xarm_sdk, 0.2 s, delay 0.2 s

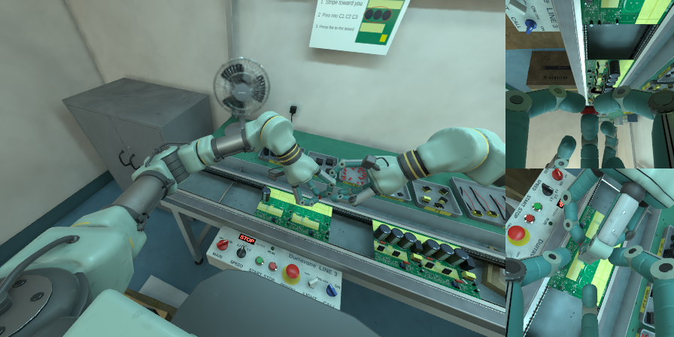R 500 -19 302, -1 66 -75, 100 1 0, 45, tips 0 -31 147, 26 15 146, -26 15 146. L 493 16 258, 0 -66 -75, 87 38 -33, 11, tips 0 13 131, 12 -7 132, -12 -7 132. Base. Head 22 42. Camera 105 74 680, 68 26 -68, 38 -93 3
right.set_servo_cartesian([500.3, -18.5, 301.6, -179.7, -41.3, 90.2])
right.set_gripper_position(267)
right.move_thumb(0.0, -30.6, 146.7)
right.move_index(26.1, 15.0, 146.3)
right.move_middle(-26.1, 15.1, 146.3)
left.set_servo_cartesian([492.8, 15.6, 257.6, -156.3, 35.0, 127.5])
left.set_gripper_position(66)
left.move_thumb(0.0, 13.1, 131.5)
left.move_index(11.8, -6.7, 132.2)
left.move_middle(-11.9, -7.0, 132.3)
base.move(0.0, 0.0, 0.0)
head.move(22.1, 42.1)

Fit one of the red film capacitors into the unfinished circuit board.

right.set_servo_cartesian([549.1, -10.3, 218.4, -180.1, -41.3, 90.3])
right.move_thumb(0.0, -30.1, 146.6)
right.move_index(25.6, 14.7, 146.2)
right.move_middle(-25.7, 14.7, 146.1)
left.set_servo_cartesian([542.1, 24.2, 172.9, -156.7, 35.1, 127.5])
left.set_gripper_position(0)
left.move_thumb(0.0, 10.6, 129.6)
left.move_index(8.7, -6.3, 130.7)
left.move_middle(-9.4, -4.4, 130.7)
base.move(-0.2, 0.1, 0.0)
head.move(22.0, 42.1)
